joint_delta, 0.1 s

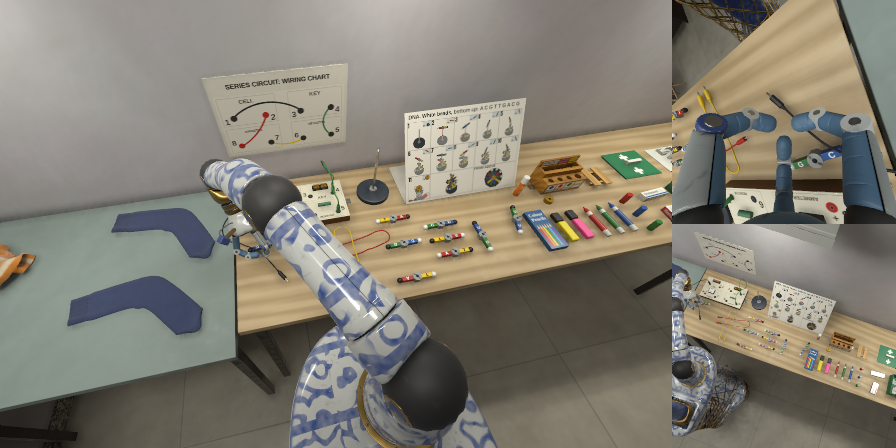R joints -28 70 -2 52 1 89 -5, 496 222 78, -46 -25 -85, 72 45 -53, 20, tips 0 -18 133, 16 9 133, -16 9 133. Torso joints 577. Base. Head -14 53. Camera 12 134 813, 58 -15 -80, -24 -97 0

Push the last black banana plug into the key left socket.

R491545494473497506523501t500500500i500500500m500500500 B500500500 E500499
